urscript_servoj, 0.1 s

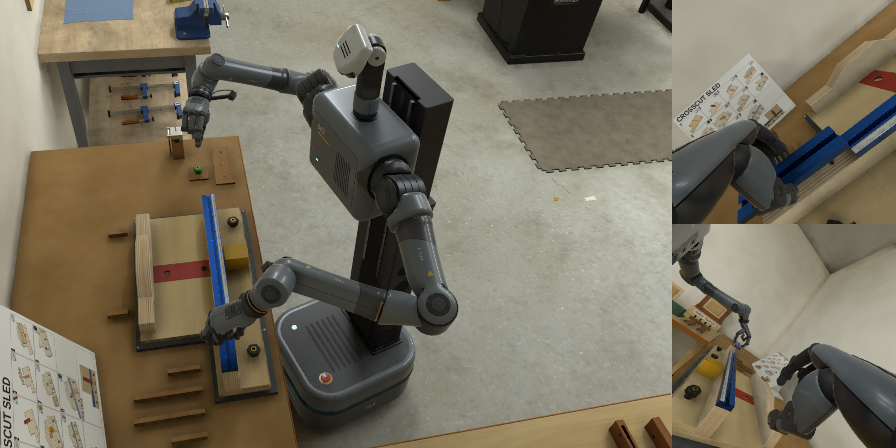R joints -35 45 45 126 132 -70 -62, 373 -349 208, 39 55 -74, 42 61 67, 20, tips 17 21 124, 26 71 125, 6 44 75, -13 40 67. L joints 15 72 -22 127 54 -61 33, 543 253 138, 2 -2 -100, -95 31 -3, 31, tips 16 -23 123, 26 -71 124, 6 -71 124, -14 -43 57. Torso joints 651. Base. Camera 848 1089 1454, -39 -57 -72, -87 49 8
servoj([-0.6048, 0.7918, 0.7886, 2.1948, 2.3098, -1.2228, -1.0810]) # right
rq_move(202) # right
set_thumb([0.017, 0.021, 0.124]) # right
set_index([0.026, 0.071, 0.125]) # right
set_middle([0.006, 0.044, 0.075]) # right
set_ring([-0.013, 0.040, 0.067]) # right
servoj([0.2694, 1.2560, -0.3822, 2.2165, 0.9355, -1.0688, 0.5683]) # left
rq_move(172) # left
set_thumb([0.016, -0.023, 0.123]) # left
set_index([0.026, -0.071, 0.124]) # left
set_middle([0.006, -0.071, 0.124]) # left
set_ring([-0.014, -0.043, 0.057]) # left
set_torso([0.651])
set_base([0.000, 0.000, 0.0000])

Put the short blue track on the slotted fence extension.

rq_move(201) # right
set_middle([0.006, 0.044, 0.074]) # right
set_ring([-0.013, 0.041, 0.066]) # right
servoj([0.2632, 1.2496, -0.3905, 2.2140, 0.9219, -1.0618, 0.5693]) # left
rq_move(212) # left
set_thumb([0.019, -0.046, 0.116]) # left
set_index([0.025, -0.059, 0.122]) # left
set_middle([0.006, -0.060, 0.120]) # left
set_ring([-0.013, -0.043, 0.057]) # left
set_base([0.000, 0.000, 0.0004])
